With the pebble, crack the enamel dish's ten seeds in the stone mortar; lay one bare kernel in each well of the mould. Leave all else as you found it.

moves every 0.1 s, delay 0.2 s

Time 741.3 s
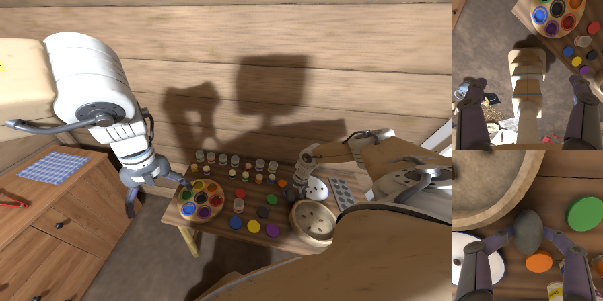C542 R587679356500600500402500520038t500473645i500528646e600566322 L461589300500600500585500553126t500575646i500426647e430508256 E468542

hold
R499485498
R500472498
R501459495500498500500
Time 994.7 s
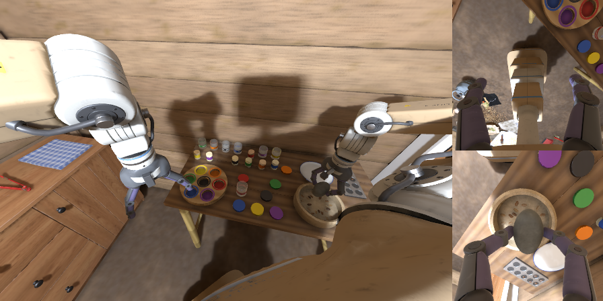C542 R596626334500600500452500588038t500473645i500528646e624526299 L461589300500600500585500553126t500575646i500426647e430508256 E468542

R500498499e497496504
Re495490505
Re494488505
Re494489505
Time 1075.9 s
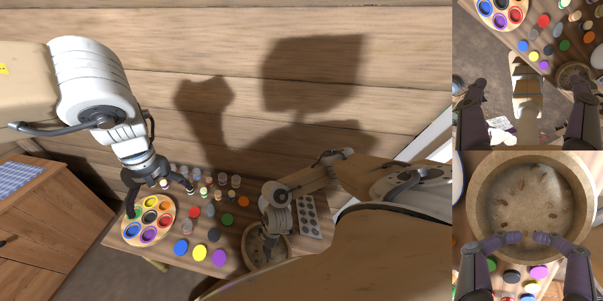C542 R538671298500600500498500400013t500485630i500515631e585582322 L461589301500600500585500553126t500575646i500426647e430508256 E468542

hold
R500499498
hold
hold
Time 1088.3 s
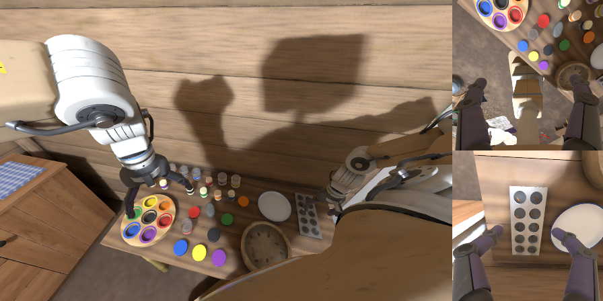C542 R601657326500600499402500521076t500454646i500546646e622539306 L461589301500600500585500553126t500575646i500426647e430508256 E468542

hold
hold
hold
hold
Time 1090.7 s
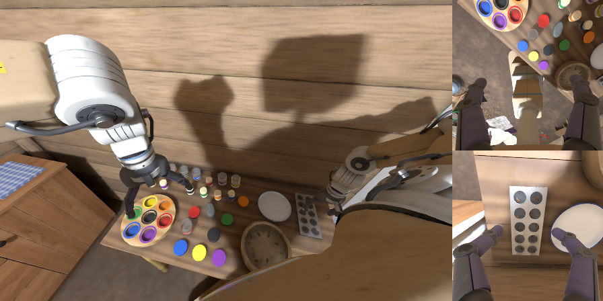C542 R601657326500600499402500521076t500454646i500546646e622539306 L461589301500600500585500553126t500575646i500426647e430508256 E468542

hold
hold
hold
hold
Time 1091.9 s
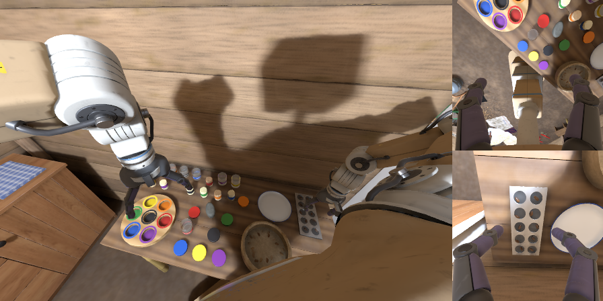C542 R601657326500600499402500521076t500454646i500546646e622539306 L461589301500600500585500553126t500575646i500426647e430508256 E468542

hold
hold
hold
hold
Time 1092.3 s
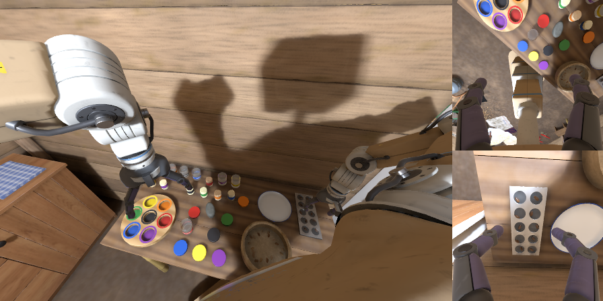C542 R601657326500600499402500521076t500454646i500546646e622539306 L461589301500600500585500553126t500575646i500426647e430508256 E468542

hold
hold
hold
hold
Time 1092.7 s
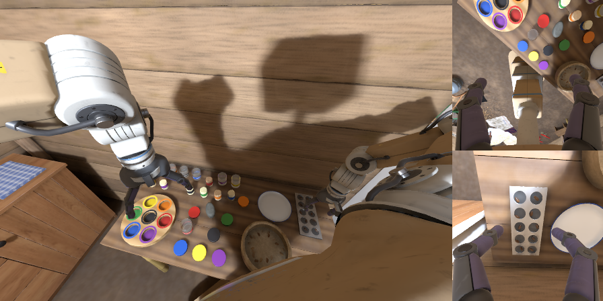C542 R601657326500600499402500521076t500454646i500546646e622539306 L461589301500600500585500553126t500575646i500426647e430508256 E468542

hold
hold
hold
hold
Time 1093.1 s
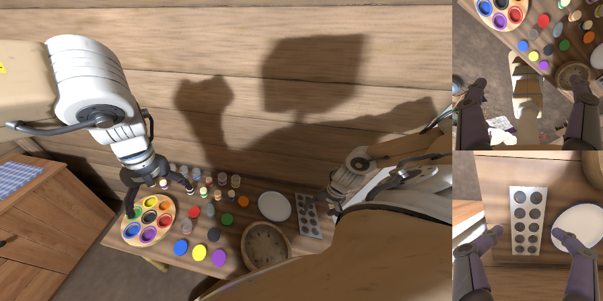C542 R601657326500600499402500521076t500454646i500546646e622539306 L461589301500600500585500553126t500575646i500426647e430508256 E468542

hold
hold
hold
hold
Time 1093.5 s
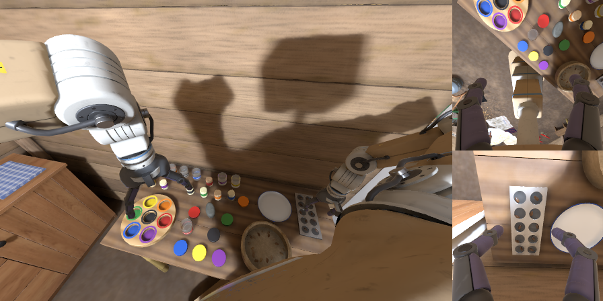C542 R601657326500600499402500521076t500454646i500546646e622539306 L461589301500600500585500553126t500575646i500426647e430508256 E468542

hold
hold
hold
hold
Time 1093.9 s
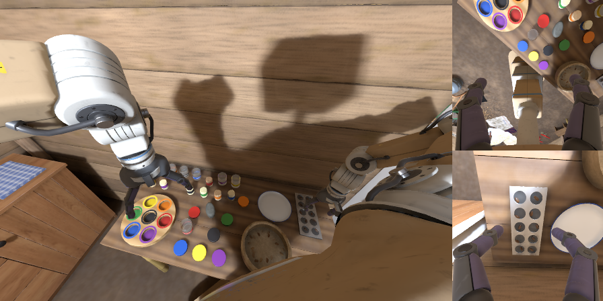C542 R601657326500600499402500521076t500454646i500546646e622539306 L461589301500600500585500553126t500575646i500426647e430508256 E468542

hold
hold
hold
hold
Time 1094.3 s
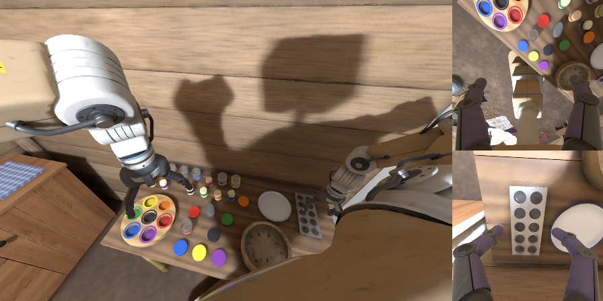C542 R601657326500600499402500521076t500454646i500546646e622539306 L461589301500600500585500553126t500575646i500426647e430508256 E468542

hold
hold
hold
hold
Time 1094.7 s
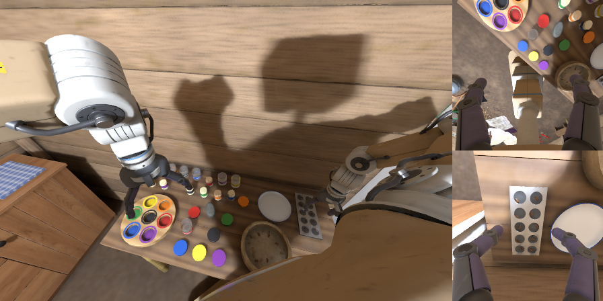C542 R601657326500600499402500521076t500454646i500546646e622539306 L461589301500600500585500553126t500575646i500426647e430508256 E468542

hold
hold
hold
hold
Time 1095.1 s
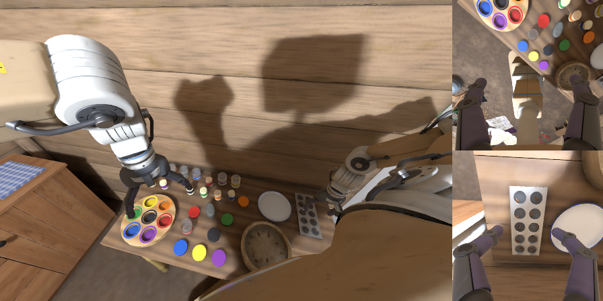C542 R601657326500600499402500521076t500454646i500546646e622539306 L461589301500600500585500553126t500575646i500426647e430508256 E468542

done
